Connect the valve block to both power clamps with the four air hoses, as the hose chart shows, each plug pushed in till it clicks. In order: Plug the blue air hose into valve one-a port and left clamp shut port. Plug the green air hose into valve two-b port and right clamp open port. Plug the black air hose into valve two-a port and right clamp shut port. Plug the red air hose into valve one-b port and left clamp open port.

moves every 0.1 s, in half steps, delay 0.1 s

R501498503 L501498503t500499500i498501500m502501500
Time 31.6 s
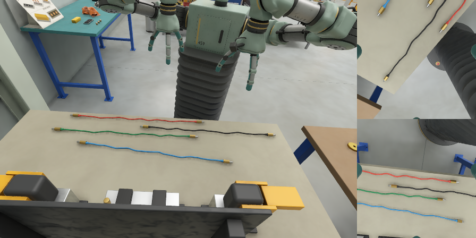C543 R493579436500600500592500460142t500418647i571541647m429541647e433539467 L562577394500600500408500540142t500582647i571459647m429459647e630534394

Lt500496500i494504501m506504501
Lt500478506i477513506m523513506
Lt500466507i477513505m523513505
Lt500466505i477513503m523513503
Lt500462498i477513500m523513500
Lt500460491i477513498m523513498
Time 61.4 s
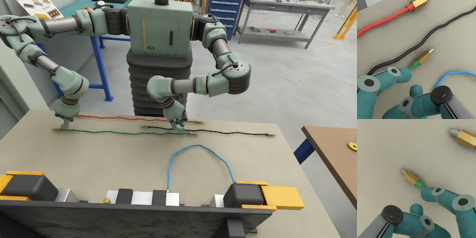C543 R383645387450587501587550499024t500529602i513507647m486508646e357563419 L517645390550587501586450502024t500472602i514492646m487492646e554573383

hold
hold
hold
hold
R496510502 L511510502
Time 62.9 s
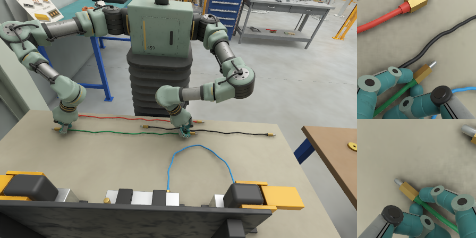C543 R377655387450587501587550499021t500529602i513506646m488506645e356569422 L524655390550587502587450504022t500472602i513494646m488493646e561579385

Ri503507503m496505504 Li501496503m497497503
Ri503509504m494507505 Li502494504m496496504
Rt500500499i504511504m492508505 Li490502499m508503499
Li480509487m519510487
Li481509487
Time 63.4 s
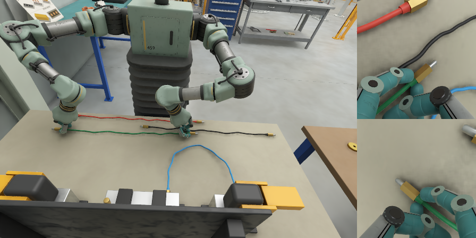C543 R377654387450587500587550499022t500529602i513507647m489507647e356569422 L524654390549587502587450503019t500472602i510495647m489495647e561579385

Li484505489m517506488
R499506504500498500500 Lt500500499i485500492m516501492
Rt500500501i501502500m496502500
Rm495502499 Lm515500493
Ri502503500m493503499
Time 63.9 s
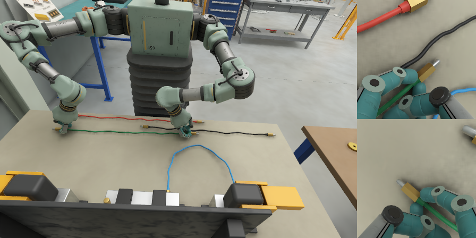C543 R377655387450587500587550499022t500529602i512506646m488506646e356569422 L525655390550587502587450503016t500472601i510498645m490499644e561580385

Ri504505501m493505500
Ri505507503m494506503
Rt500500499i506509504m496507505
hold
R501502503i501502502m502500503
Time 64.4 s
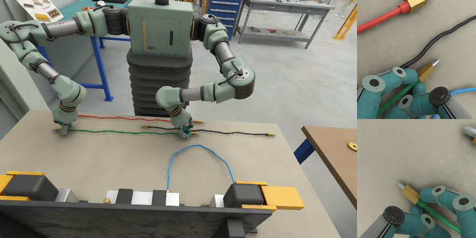C543 R377655387450587500587550499024t500529602i513507645m486508645e356569422 L525655390550587502587450504016t500472601i510498645m490498644e561580385

Rt500500501i500502503m502500503
Ri490496499m511495499
Ri480491488m520491488
Ri482492488m518492488
Ri484495489m516495489
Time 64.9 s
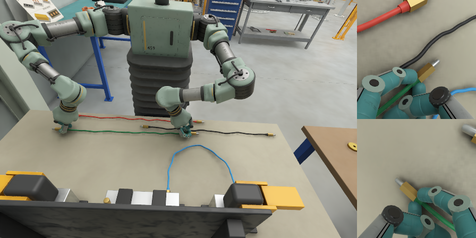C543 R377655387450587500587550500017t500529602i510503646m490502646e356569422 L525655390550587502587450503016t500472601i510498645m490498644e561580385

Ri486499492m514499492
Rt500500499
hold
hold
hold
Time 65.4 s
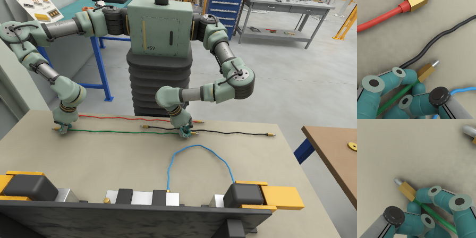C543 R377655387450587500587550499017t500529602i510502644m490502645e356569422 L525655390550587502587450503016t500472601i510498645m490498644e561580385

hold
R504484498500496500500 L499484497500504500500
R506468492500490500500 L496468492500510500500
R505444482500478500500 L491446482500522500500
R505430475500468500500 L486432474499532502500
R504424466500460500500 L483426464499542502500
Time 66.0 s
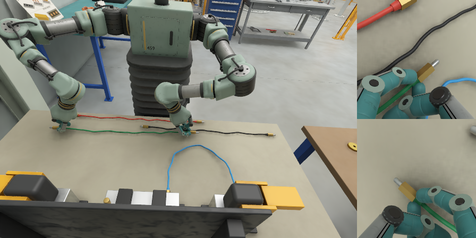C543 R377650385451587496587550506017t500529602i510502644m490502645e355567422 L523650388550587498587450497016t500472601i510498645m490498644e560576385

R502430461500456500500e491454513 L481430461501546503500
R504438455501454498500e496462509 L474440453502548501500
R507446450501454498500e498468506 L465448448502548501500
R518454445501454498500e499476502 L453456441501548503500
R525460442500452500500e504478493 L442462439501548503500
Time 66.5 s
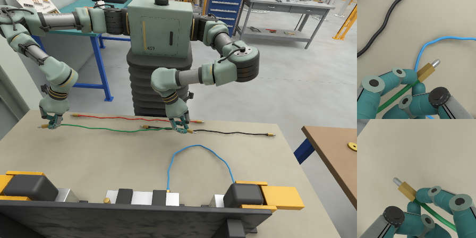C543 R378636375455587481580548535017t500529602i510502644m490502645e353557426 L517636377545587482581452467016t500472601i510498645m490498644e557561383

R536468440500452500500 L430470436501548503500
R543474440500452500500 L419476434499548502500
R550482437499454497500 L412484431499548502500
R552488436499454497500 L408488428501548503500
R555496436501452498500 L407494427501548503500
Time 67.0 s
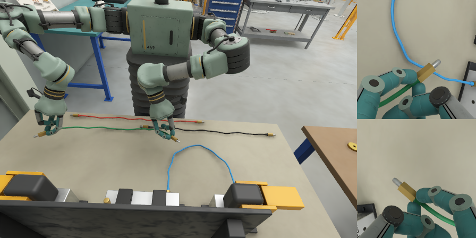C543 R386631360466588467563548561017t500529602i510502644m490502645e355554423 L500631362535588468564453439016t500472601i510498645m490498644e546554382

R558500435500452500500 L405500426501548503500
R556506434500452500500 L407508427501548503500
R555510436500452500500 L410512430501548503500
R549518439501452498500 L419518431501548503500
R545522441501452498500e528514469 L427524434501548503500
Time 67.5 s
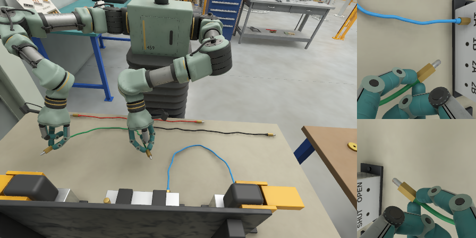C543 R398633345480588458537547580017t500529602i510502644m490502645e361555415 L478632345520589459539455420016t500472601i510498645m490498644e533556381

R535528441501454498500 L439530437502548501500
R528530441500454500500 L451534440502548501500
R517534446498460499500 L466536443499542502500
R511536452498468499500 L479540449499534502500
R505534465500478500500 L490536462499522502500
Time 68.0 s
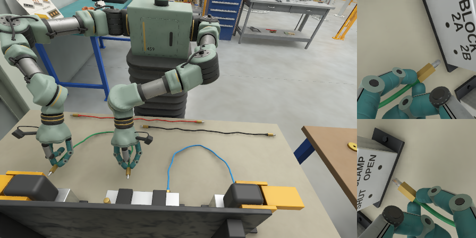C543 R405640332496589455508546589017t500529602i510502644m490502645e366559409 L465640331505590456509456411016t500472601i510498645m490498644e526565382

R503524473 L495528475
R502512487 L501514488499504502500
hold
R501498503498500499500
hold
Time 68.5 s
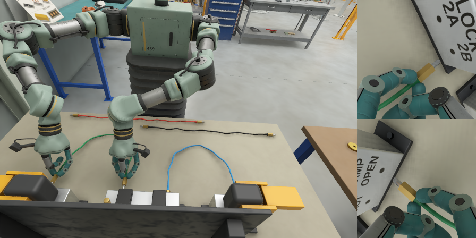C543 R405645327499589455502545589017t500529602i510502644m490502645e369563407 L464645326501590456503456410016t500472601i510498645m490498644e524571383

hold
R503496502
hold
R504496498500498500500 L504496498500502500500
R502496494 L504496493500506500500
R502496487500496500500 L506494484500508500500
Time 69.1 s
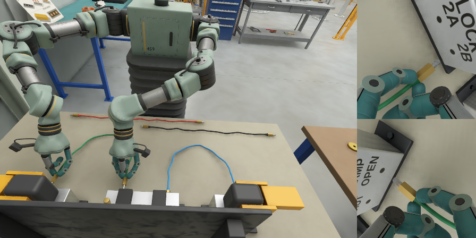C543 R405645326500589454502546589017t500528602i510502644m490502645e368563407 L464645326501590456502456410016t500472601i510498645m490498644e524571383

R502496482502494501500 L505494479499508502500
R503494478 L503494478
R503494478 L503496478
R503494478 L502494479
R502494479 L503494481
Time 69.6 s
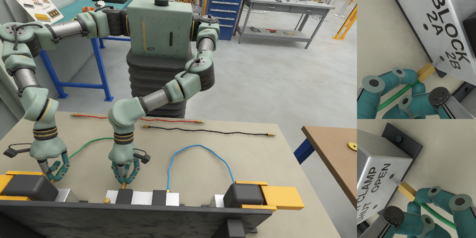C543 R405644322501589455499545589017t500529602i510502644m490502645e371564405 L464644321499590456499456410016t500472601i510498645m490498644e524572383

R501494481 L503492481
R502492479 L505492479
R501490477 L505490475
R503490473 L506490473
R502490475 L506492473
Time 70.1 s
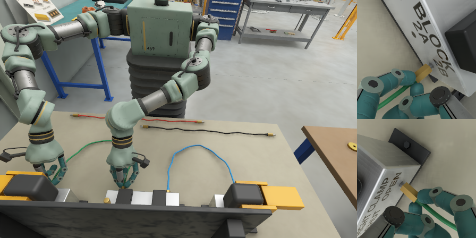C543 R405644318501590455499545590018t500528602i510505645m490505645e374564402 L464643317499590456499456410017t500472601i509494645m491495645e520573383

R502490472 L507492471
R501490474 L508494474
R502492475 L508496474
R502494479
hold
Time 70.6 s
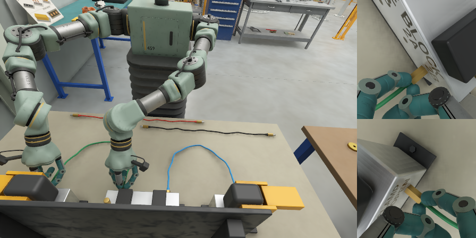C543 R405643315501590456499544590021t500529602i509510645m491510646e377565400 L464643314498590457499457410022t500472601i509489646m491489646e517573384

hold
L507496486
Lt500500501
hold
R504496491 L507498490
R502498497 L505500496
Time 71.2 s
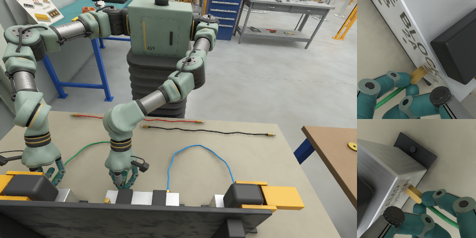C543 R405643315501590456499544590022t500528602i509511645m491510646e377565400 L464642314498590457499457410022t500472602i509488646m491488646e516574384

R502500504 L504502505
R504504512 L504504512
R503504514 L504504515
R503502514 L504502515
R502500511 L504500512498500499500
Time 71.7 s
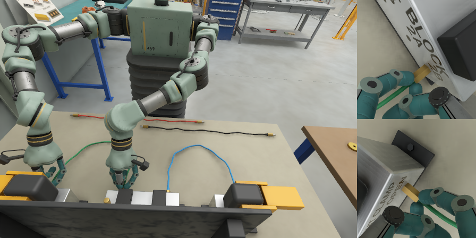C543 R405644316501589455499545589017t500529602i510505644m492505644e375565401 L464643315499590456499456410017t500472602i509494645m491494645e519573384

hold
L503498507
hold
hold
Li504497499m496497499
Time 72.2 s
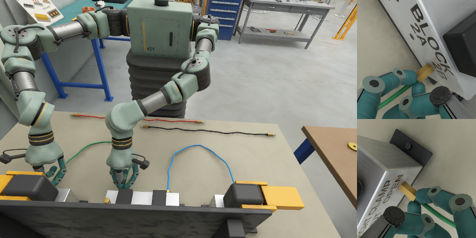C543 R405644317501589455499545589015t500529602i510502644m492501644e374565402 L464644316499589455498455411015t500472602i509497644m491498644e520573383

Li509494499m491494499
Li509494499m491494499
Lt500500499i510494500m490494500
Li502498502m499498502
Li497500503m503500503
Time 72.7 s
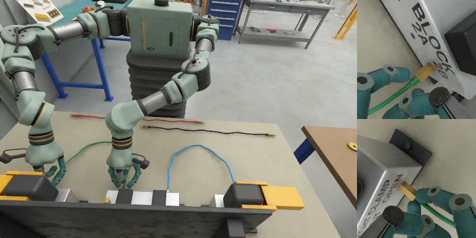C543 R405644317501589455499545589015t500529602i510502644m492501644e374565402 L464644317499590455498455410030t500472602i518491643m481492643e521573383

Lm506501503
hold
Lt500500501
hold
Li499500501
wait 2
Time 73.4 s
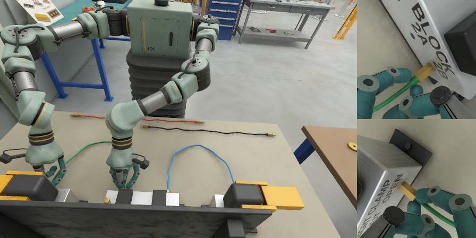C543 R405644317501589455499545589015t500529602i510502644m492501644e374565402 L464644317499590455498455411024t500472602i514492647m487492646e520573383

hold
hold
L503496507
hold
L504494505
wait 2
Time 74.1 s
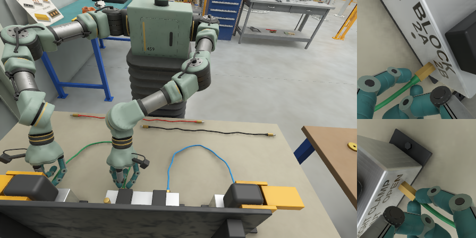C543 R405644317501589455499545589015t500528602i510502644m492501644e374565402 L464644317499590455498455411024t500472602i514492647m487492646e521572383

hold
Ri504503499m495503499
Ri509505499m491505499
hold
Rt500500501i510506500m491506500
Ri501503502m499503502
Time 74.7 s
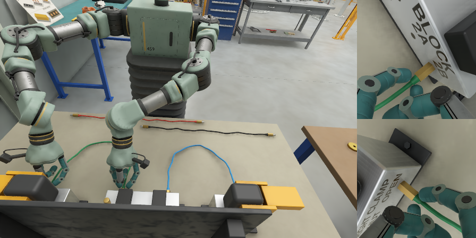C543 R405644318501589455499545589024t500529602i516505642m485505642e374565402 L464644317499589455498455411024t500472602i514492647m487492646e521572383

Ri497501503m502501503
Ri494499503m505500503
Ri495499502m503500502
Rm502500501
hold
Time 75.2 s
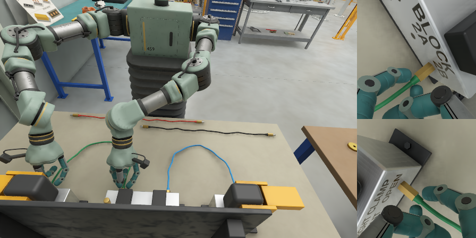C543 R405644317501589455499545589025t500529603i515508646m486508646e374565402 L464644317499590455498455411024t500472602i514492647m487492646e521572383

hold
hold
hold
hold
R502496504
hold
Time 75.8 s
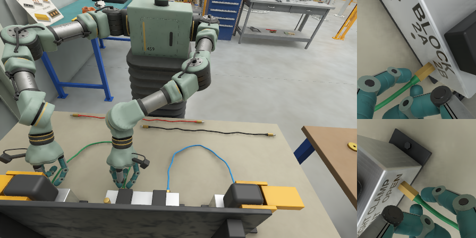C543 R405644317501589455499545589024t500529603i513507646m486508646e374565402 L464644317499590455498455411024t500472602i514492647m487492646e521572383

hold
R502496504
hold
hold
R507486512500502500500 L511486512500498500500
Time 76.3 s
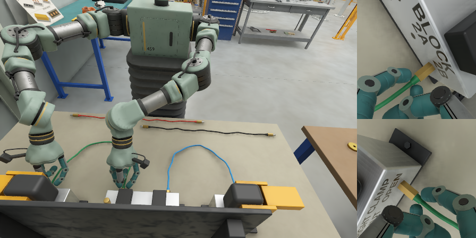C543 R405644318501589455499545589024t500529603i513507646m486508646e374565402 L464644317499590455498455411024t500472602i514492647m487492646e521572383

R513474523500506500500 L523476523500494500500
R525460541498516499500 L545460540500486500500
R537452556497526501500 L568454556500476500500
R550454565499534502500 L591454566499468502500
R557460570499538502500e518464488 L606462569497462501500
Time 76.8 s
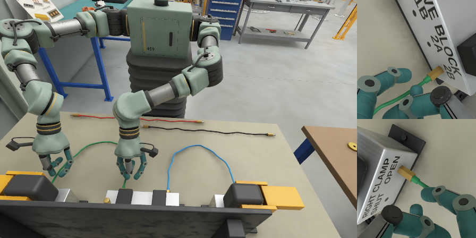C543 R409638324496589454508546588024t500529603i513507646m486508646e372561404 L472638324503589455507455411023t500472602i514492647m487492646e529566382

R561472570500538500500e528472480 L614472570498462499500
R562478569500538500500e536474476 L618480568501462498500
R562486569500536500500 L618484568501466498500
R563488567500534500500 L619488566500468500500
R563490567499530502500 L621490567500470500500
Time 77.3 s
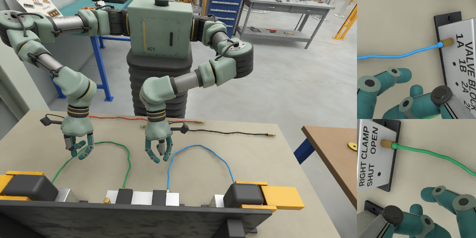C543 R422633339483589457533546582024t500529603i513507646m486508646e376554401 L497632338515589457530454417024t500472602i514492647m487492646e550557382

R566490566499530502500 L622494566500470500500
R566494566499528502500 L622496566501470498500
R565496565500528500500 L621498564499472497500
R563500564502528501500 L621498564499472497500
R563500564502528501500 L622500563499472497500
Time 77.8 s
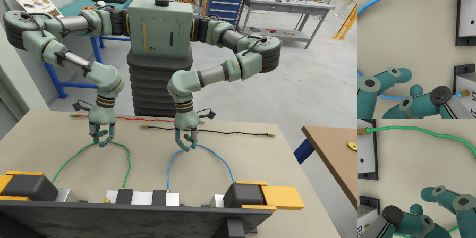C543 R436632353474588460550548573024t500529603i513507646m486508646e388552394 L524632352525588460548453426024t500472602i514492647m487492646e572554388

R563502564500528500500 L622502563501472498500
R563502564500528500500 L620504562500474500500
R561504563500528500500 L620504562500474500500e590498563
R561504563500528500500 L620504562498472499500
R561506563500528500500 L620504562499472497500
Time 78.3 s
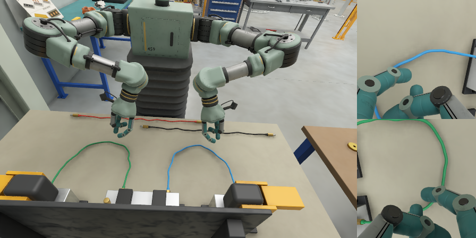C543 R450633367465588467564548560024t500529603i513507646m486508646e404553387 L552633365532588466562453437024t500472602i514492647m487492646e593554399

R561508563499528502500 L619508563501472498500
R562510561499528502500 L618508561501472498500
R561510560499530502500 L618510561499470497500
R561512560500532500500 L618512561499468497500
R558514561500534500500 L618514561499468497500
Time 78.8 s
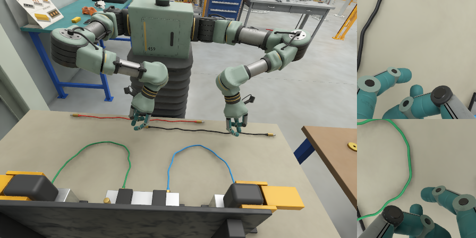C543 R463635380458587475575549544024t500529603i513507646m486508646e422558383 L579635378540588473574452452024t500472602i514492647m487492646e612555418

R559518559500536500500 L617516559499466497500e553514596
R557520558500538500500 L615518556499464497500e546518593
R555522554500542500500 L607520553499460497500e532518577
R549524550502544501500 L597524549499458497500
R539524538502544501500 L578524538499458497500
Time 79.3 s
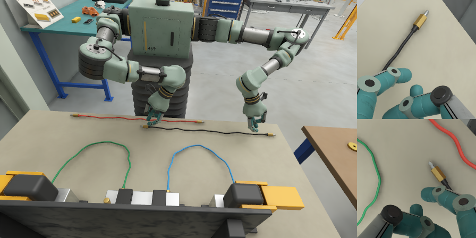C543 R477640392452587488584549521024t500529603i513507646m486508646e438567383 L604640390546587485583451474024t500472602i514492647m487492646e625560440

R529526529500542500500 L559522530499460497500
R517520518499534502500 L537518517499466497500
R509514511500524500500 L519512511501476498500
R501506506500512500500
L499500504500494500500
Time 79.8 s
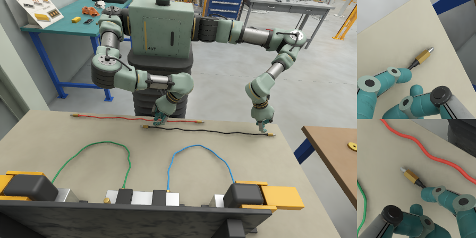C543 R482644398450586501586550498024t500529603i513507646m486508646e445576384 L616645395550587498587450496024t500472602i514492647m487492646e627562445

R498498503 L498496503
hold
hold
hold
R497498501
R496498499
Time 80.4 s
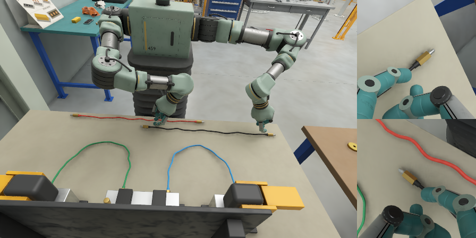C543 R482645398450587502587550498024t500529603i513507646m486508646e444577384 L616645395550587498587450497024t500472602i514492647m487492646e627562445

R493500500 L494496501
hold
L494498501
R497498501 L497498501
hold
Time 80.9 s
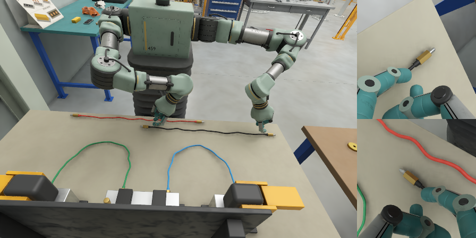C543 R482645398450587502587550498024t500529603i513507646m486508646e444577384 L615645395550587498587450497024t500472602i514492647m487492646e626562444

hold
R493508503 L505506503
R488518504 L515516503
R482534505500498500500 L527530503
R478540504 L529538503
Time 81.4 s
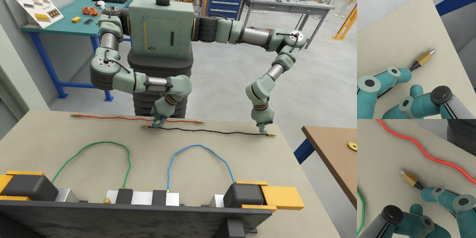C543 R480647398450586502586550497024t500529603i513507646m486508646e443578384 L617647395550587498587450497024t500472602i514492647m487492646e626563444

R478538504 L529536503
R478528504 L522528503
R482518502 L516516501
R483512503 L511510502
R489508502 L506506502
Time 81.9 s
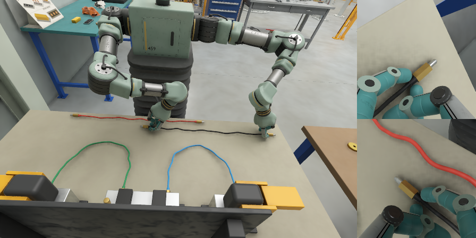C543 R476654398450587501587550498024t500529603i513507646m486508646e440583385 L622654395550587498587450497024t500472602i514492647m487492646e627565445

R493506503i500501501m500501501
Ri501502502m500502502 L501502503
Ri502504503m499504503 Lm500499501
Ri504506504m498506504 Li502498501m499498502
Ri505508504m497509504 Li503496502
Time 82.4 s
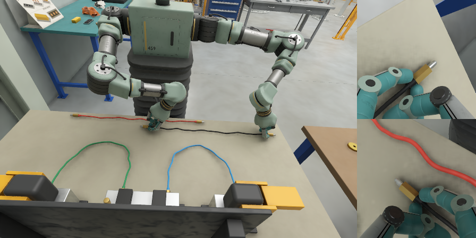C543 R476655398450587501587550498021t500529603i512506646m488505646e439584385 L623654395550587498587450497022t500472602i513493646m487493646e627566445

Rt500500499i506510504m496511503 Li504495502m498496503
Li493502499m508503499
Li482509488m519510487
Lm518510487
L499500502i485506490m516506489
Li486501493m514500493
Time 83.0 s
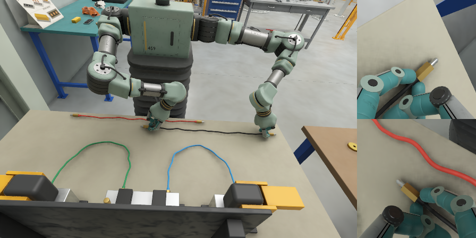C543 R476654398450587501586550498022t500529602i512507647m488507647e439584385 L623655395550587498587450497016t500472602i511498644m491499644e627566445

hold
hold
hold
hold
hold
hold
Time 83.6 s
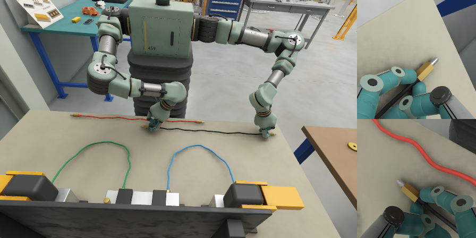C543 R476654398450586501586550498022t500529602i512507647m488507647e439584385 L623655395550587498587450497016t500472602i511497644m491499644e627566445

Rt500500501i492495498m508495498
Ri482490488m519489488
Rm518490488
Ri484495490m515495490
Ri485499492m514499492
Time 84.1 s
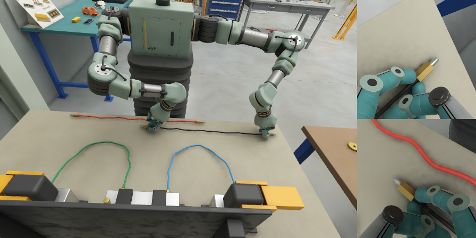C543 R476655398450587501587550498016t500529603i510500644m490500644e439584385 L623655395550587498587450497016t500472602i511497644m491498644e627566445

Ri486500493
Rt500500499i486499493
hold
hold
hold
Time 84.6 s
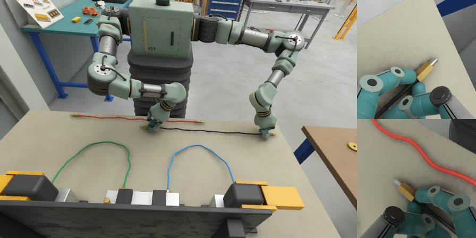C543 R476655398450587501587550498017t500529602i510502644m490502644e439584385 L623655395550587498587450497016t500472602i511497644m491498644e627566445

R496486495498496499500 L493484496500504500500
R493470488498490499500 L485468490500510500500
R487448477498480499500 L471446475500520500500
R476434467500470500500 L457432466500530500500
R460428459501462498500e486448493 L440426457499538502500e493472481
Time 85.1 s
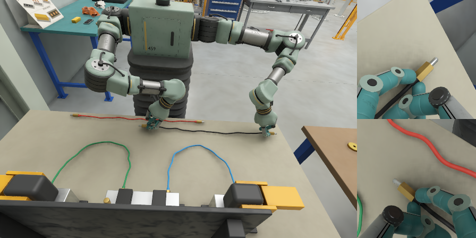C543 R475650395450587497587550504017t500529602i510501644m490502644e438580384 L620650392549587495586451491016t500472602i511497644m491498644e627565446

R446432451501458498500e445416489 L424430451499544502500
R436440448501458498500e434422494 L408440450502544501500
R432446444499458497500e428414500 L396446447502544501500
R436458448501462498500 L386456447502540501500
R441466448500464500500 L380466448501538503500
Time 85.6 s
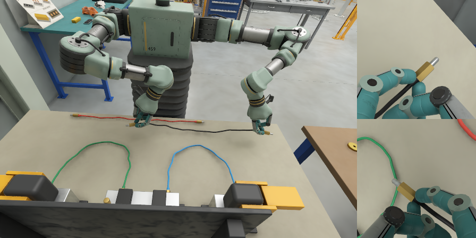C543 R463637383455587482582549531016t500529602i510501644m490502644e426563383 L602636380544587480579451463016t500472602i511497644m491498644e624558438

R447472450500466500500 L378474452501534503500
R451476450500468500500 L375478452501534503500
R455482453501470498500 L374480454499532502500
R455484453500472500500 L373484455502530501500
R456488454500472500500 L370486456502528501500
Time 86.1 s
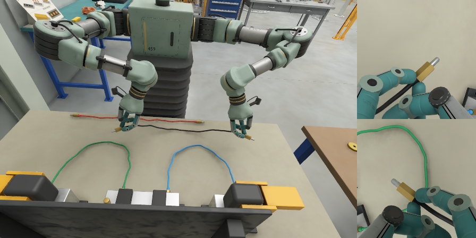C543 R452632372461588473572548551016t500529602i510501644m490502644e411554385 L575631369536588470568452444016t500472602i511497644m491498644e613553419

R458490455498472499500 L372490454502528501500
R461494454501472498500 L372492457501528503500
R463494455499472497500 L372494457499528502500
R464496454500474500500 L371496459499528502500
R464498457498474499500 L370498456499530502500e399502435
